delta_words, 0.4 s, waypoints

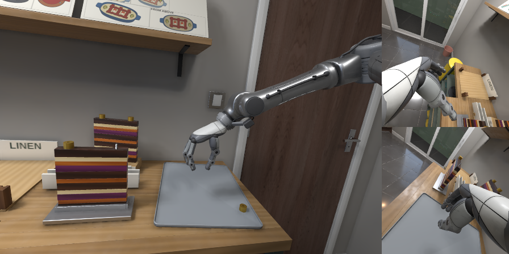R 53 239 538, -1 100 0, -100 -1 -9, 31, tips 15 27 134, 24 74 136, 7 74 136, -11 75 131. L -370 16 164, -12 59 80, 86 -33 38, 104, tips 9 10 133, 25 -112 135, 7 -113 135, -11 -113 131. Base. Camera 386, 2 21 98, 100 -9 0

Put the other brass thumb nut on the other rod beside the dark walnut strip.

R right 148 down 76 away 1 ccw 1 tipright 1 open 1t500500500i500501500m500501500 L right 1 up 1 tipaway 0 B500500500
